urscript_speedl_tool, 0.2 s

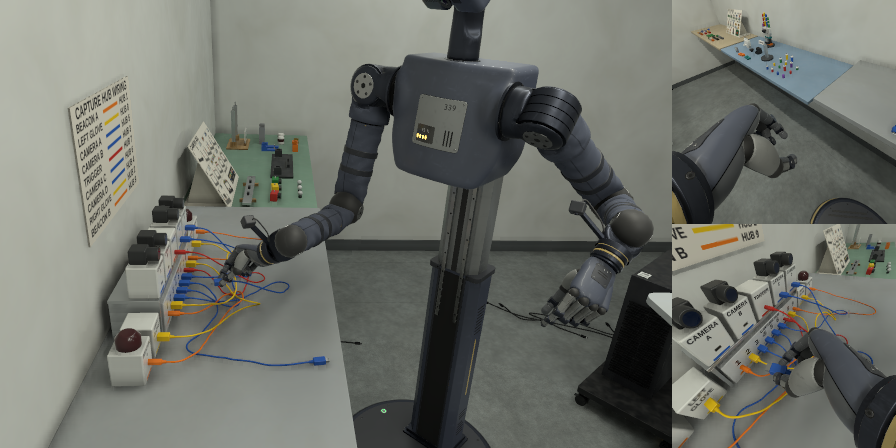R -243 651 1135, -63 74 -22, -32 1 95, 1, tips 16 34 124, 16 60 126, 6 40 64, -9 38 59, -20 38 54. L 423 535 852, -49 85 19, 36 0 93, 17, tips 15 -24 124, 15 -69 126, 6 -43 74, -9 -40 66, -21 -39 60. Base. Camera 776, 2 40 92, 100 -5 0

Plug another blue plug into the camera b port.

speedl(in_tool([0.137, 0.149, 0.036, -0.47, -0.04, 0.41]), a=5) # right
rq_move(255) # right
set_thumb([0.000, 0.000, 0.000]) # right
set_index([0.000, 0.000, 0.000]) # right
set_middle([0.000, 0.000, 0.000]) # right
set_ring([0.000, 0.000, 0.000]) # right
set_little([0.000, 0.000, 0.000]) # right
speedl(in_tool([0.000, 0.000, 0.000, 0.00, 0.00, 0.00]), a=5) # left
rq_move(210) # left
set_thumb([0.000, 0.000, 0.000]) # left
set_index([0.000, 0.000, 0.000]) # left
set_middle([0.000, 0.000, 0.000]) # left
set_ring([0.000, 0.000, 0.000]) # left
set_little([0.000, 0.000, 0.000]) # left
set_base([0.000, 0.000, 0.00])
